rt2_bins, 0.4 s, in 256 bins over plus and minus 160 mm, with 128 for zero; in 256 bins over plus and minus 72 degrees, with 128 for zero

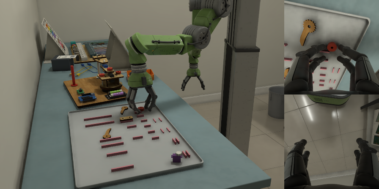R 71 -458 598, 0 0 -100, 99 13 0, 126, tips 18 -74 147, 18 74 147, -18 74 147, -18 -74 147. L 361 454 843, -5 9 -99, -89 -46 1, 32, tips 18 24 147, 18 -24 147, -18 -24 147, -18 24 146. Base. Camera 270 1523 1314, 8 -93 -36, -100 -7 -3

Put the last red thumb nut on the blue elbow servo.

0 128 128 128 128 128 128 0 128 128 128 128 128 128 128 128 128 128 128 128 128 128 127 128 128 128 204 128 124 128 128 131 128 128 131 128 128 125 128 128 128 128
